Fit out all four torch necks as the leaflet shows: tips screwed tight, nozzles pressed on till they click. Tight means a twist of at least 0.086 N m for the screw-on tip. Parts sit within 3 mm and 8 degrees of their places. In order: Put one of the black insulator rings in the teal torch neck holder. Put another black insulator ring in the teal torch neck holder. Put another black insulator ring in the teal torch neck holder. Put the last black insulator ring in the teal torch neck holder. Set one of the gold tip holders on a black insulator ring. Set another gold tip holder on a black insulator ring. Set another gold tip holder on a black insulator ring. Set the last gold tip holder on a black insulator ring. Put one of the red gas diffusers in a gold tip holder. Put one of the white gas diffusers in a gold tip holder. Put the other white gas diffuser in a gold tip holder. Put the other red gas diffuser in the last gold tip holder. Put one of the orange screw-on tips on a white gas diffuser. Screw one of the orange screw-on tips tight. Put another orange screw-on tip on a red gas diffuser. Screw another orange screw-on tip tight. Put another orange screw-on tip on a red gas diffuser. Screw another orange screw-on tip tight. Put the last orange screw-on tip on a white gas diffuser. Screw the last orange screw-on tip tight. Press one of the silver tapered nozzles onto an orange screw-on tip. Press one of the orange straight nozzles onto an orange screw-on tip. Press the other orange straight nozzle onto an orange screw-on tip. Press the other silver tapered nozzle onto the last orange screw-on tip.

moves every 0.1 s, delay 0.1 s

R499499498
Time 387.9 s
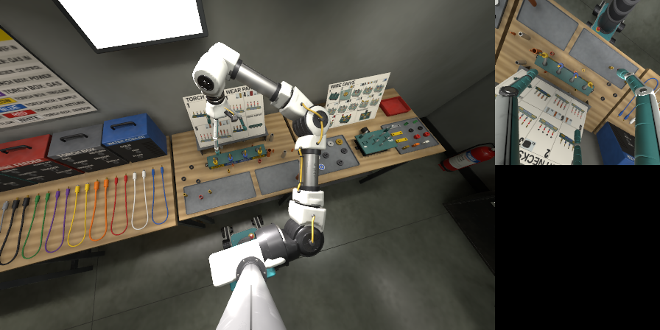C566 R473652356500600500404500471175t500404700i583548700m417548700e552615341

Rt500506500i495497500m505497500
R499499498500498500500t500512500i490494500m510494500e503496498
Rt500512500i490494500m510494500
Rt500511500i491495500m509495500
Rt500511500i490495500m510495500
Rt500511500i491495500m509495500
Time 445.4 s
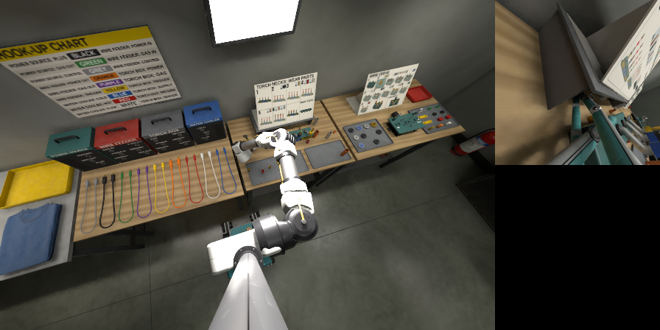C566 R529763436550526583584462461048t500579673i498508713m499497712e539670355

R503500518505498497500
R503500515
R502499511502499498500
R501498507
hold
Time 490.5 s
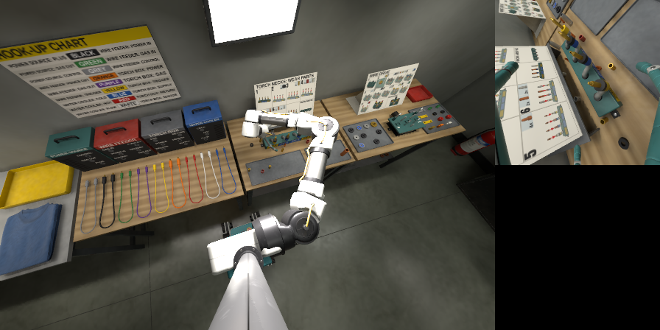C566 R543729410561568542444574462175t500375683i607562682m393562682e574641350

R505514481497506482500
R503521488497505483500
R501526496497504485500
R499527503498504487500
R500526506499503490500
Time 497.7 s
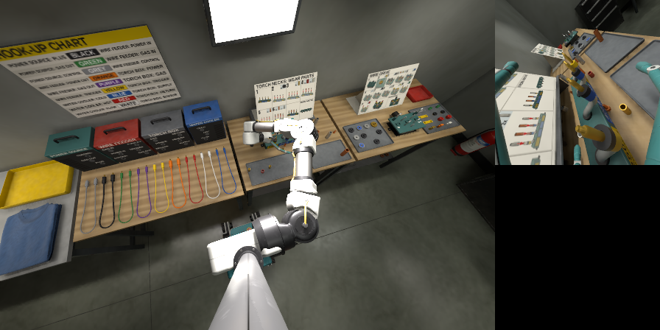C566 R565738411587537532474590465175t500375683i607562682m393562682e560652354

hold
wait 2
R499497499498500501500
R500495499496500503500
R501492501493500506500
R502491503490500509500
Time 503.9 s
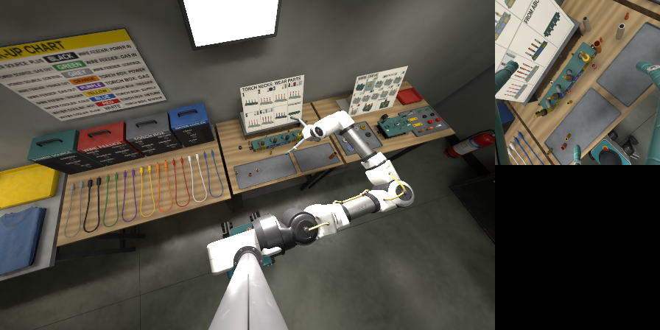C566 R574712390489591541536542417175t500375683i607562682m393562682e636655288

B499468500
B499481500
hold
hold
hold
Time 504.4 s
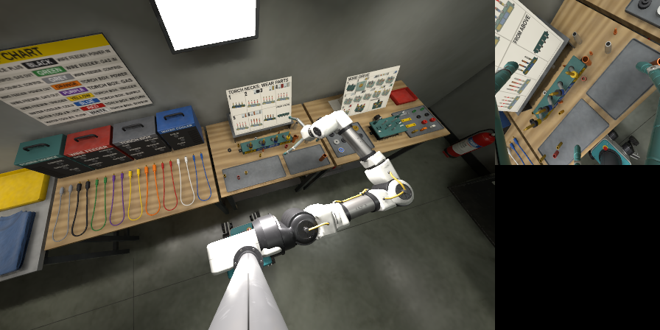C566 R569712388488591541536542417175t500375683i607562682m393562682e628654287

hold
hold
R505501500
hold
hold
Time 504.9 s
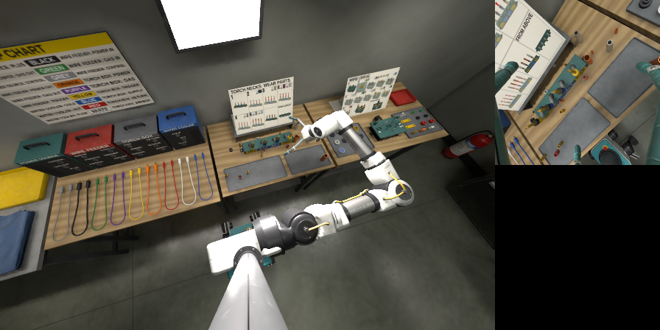C566 R573712389489591541536542417175t500375683i607562682m393562682e633654288

hold
hold
hold
B500500500
hold
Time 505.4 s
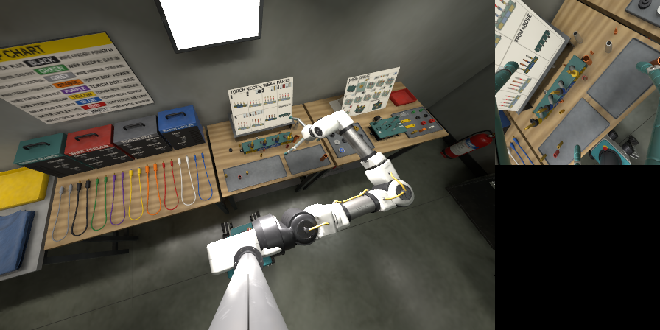C566 R573712389489591541536542417175t500375683i607562682m393562682e633654288

R498499498 B500499500
R498499498 B500498500
R497499498
R497499498 B500497500
R496498498 B500497500
R495498498 B500496500
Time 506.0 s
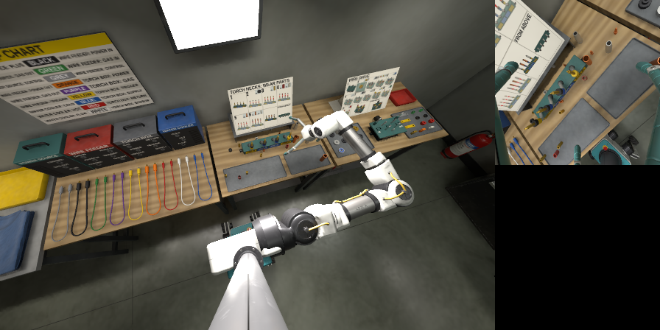C566 R573712389489591541536542417175t500375683i607562682m393562682e633654288

R496499497 B500497500
R494498497 B500496500
R494499497 B500496500
R493498497 B500495500
R493499497 B500494500
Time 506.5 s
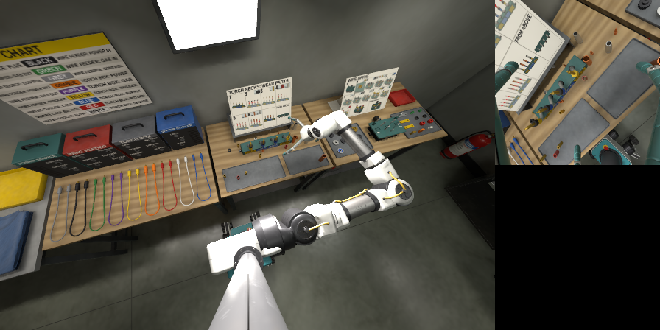C566 R571712389489591541536542417175t500375683i607562682m393562682e633654289

R492498497 B500494500
R492499496 B499494500
R491499496 B499494500
R490498495 B500493500
R490498496 B500492500
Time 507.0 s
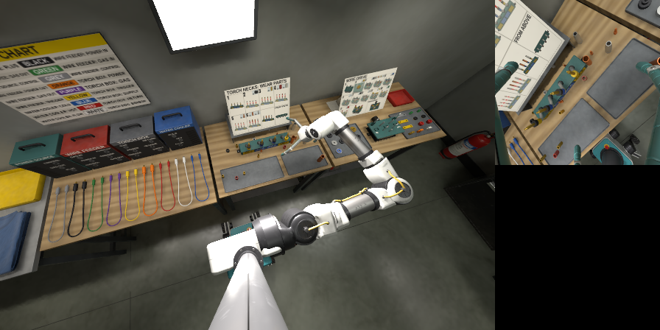C566 R567712388489591541536542417175t500375683i607562682m393562682e632653291

R490499497 B500492500
R490499496 B500491500
R489499496 B500491500
R488498496 B499491500
R488498495 B500491500
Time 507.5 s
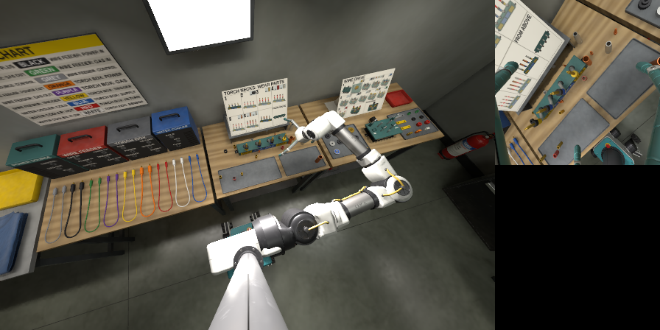C566 R563712386489591541536542417175t500375683i607562682m393562682e632653292

R487498495 B500490500
R487499495 B500490500
R487499495 B499489500
R486498494 B500489500
R485498495 B500488500
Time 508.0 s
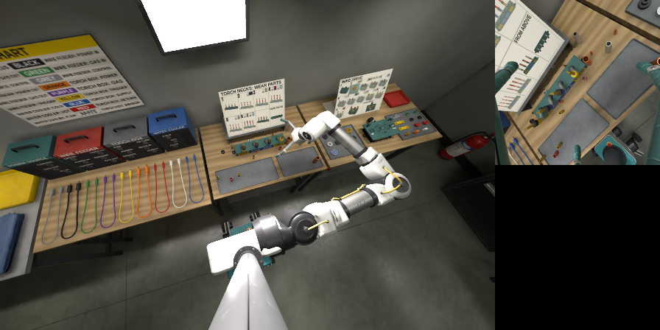C566 R558712385489591541536542417175t500375683i607562682m393562682e631652295

R485499495 B500488500
R484499495 B499488500
R484499494 B499488500
R483498494 B500487500
R483498494 B500487500
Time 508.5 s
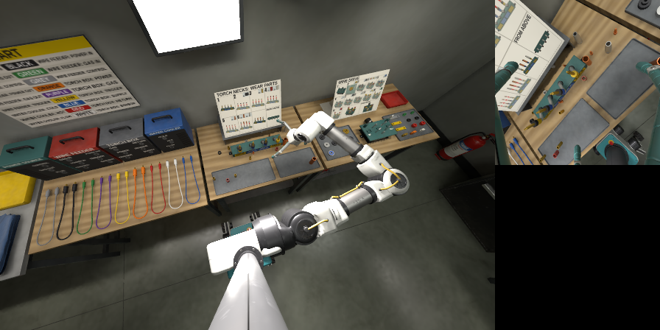C566 R552712383489591541536542417175t500375683i607562682m393562682e629651299

R484499495 B500487500
R483499494 B499486500
R482498493 B499486500
R482499494 B499485500
R482499494 B500485500
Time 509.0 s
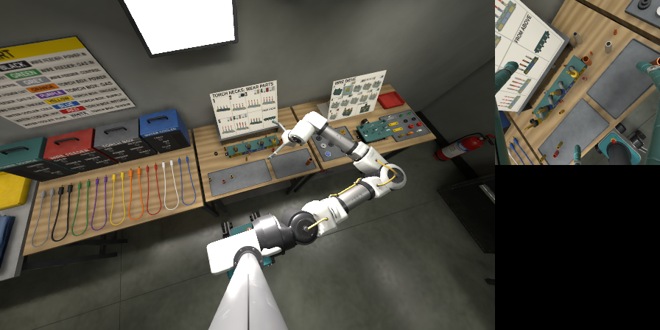C566 R546712382489591541536542417175t500375683i607562682m393562682e628649304

R481499494 B500485500
R481498494 B500485500
R480498493 B500485500
R481498493 B500484500
R481499493e493494510 B499484500
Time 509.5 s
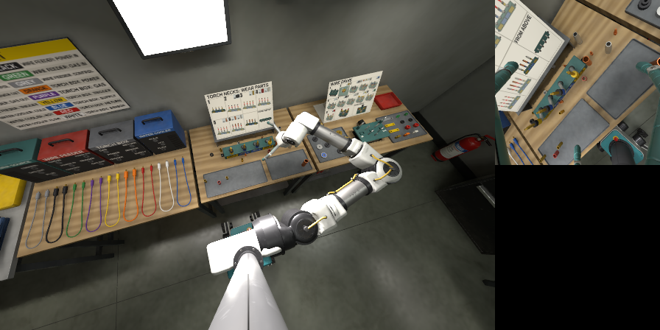C566 R538712380489591541536542417175t500375683i607562682m393562682e625648309

R480499493e493494511 B499484500
R480498493e492494512 B499484500
R478499493e491494513 B500483500
R479499493 B500483500
R479499493 B500483500
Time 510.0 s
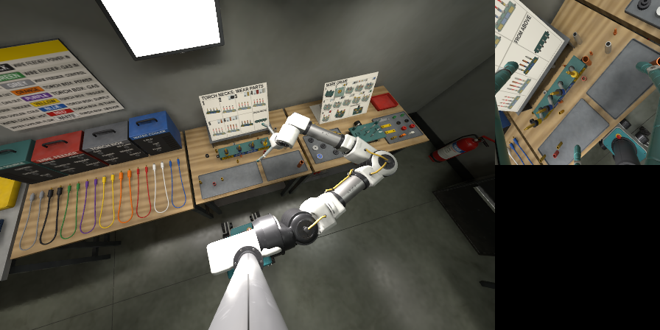C566 R529712377489591541536542417175t500375683i607562682m393562682e620645316

R479499492 B499483500
R478498492 B499483500
R478499492 B499483500
R478499493 B500482500
R478499493 B500482500
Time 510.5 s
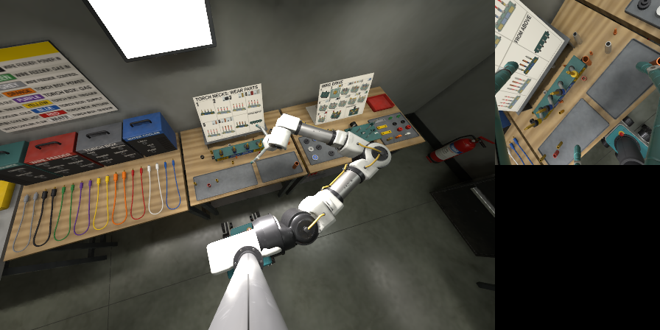C566 R521712375489591541536542417175t500375683i607562682m393562682e615642323

R478498493 B500482500
R478498493 B499482500
R477498492 B499482500
R477499492e484493514 B499482500
R477499492 B500482500
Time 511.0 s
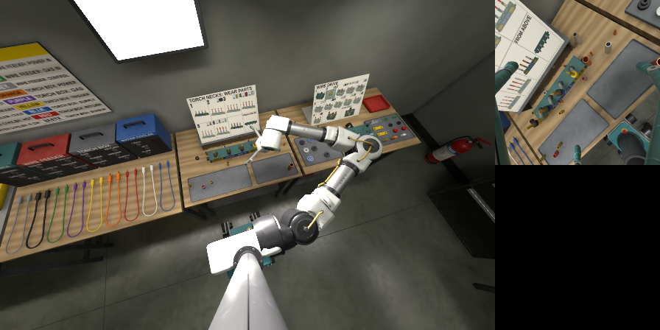C566 R511712372489591541536542417175t500375683i607562682m393562682e607640330

R477499492 B500481500
R477499493 B500481500
R478499493 B499481500
R478499493 B499482500
R477498492 B499482500
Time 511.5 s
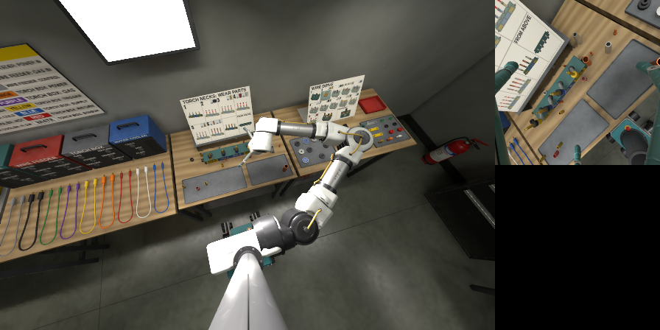C566 R502712370489591541536542417175t500375683i607562682m393562682e598637337

R476499491 B500481500
R476499492 B500481500
R477499492e481493511 B500481500
R477499492 B499482500
R477499491 B499482500
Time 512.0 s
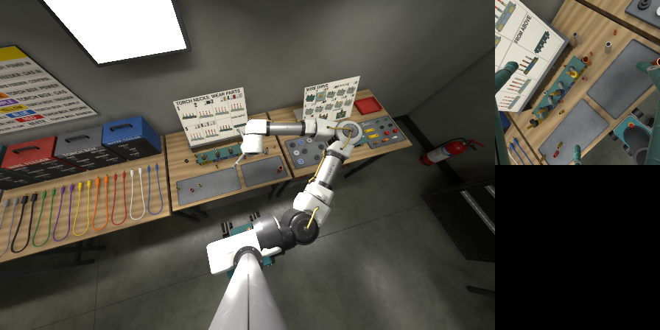C566 R494712367489591541536542417175t500375683i607562682m393562682e590635343

R477499492 B499482500
R477499493 B500481500
R477499493 B500481500
R478499493 B500481500
R478499492 B499482500
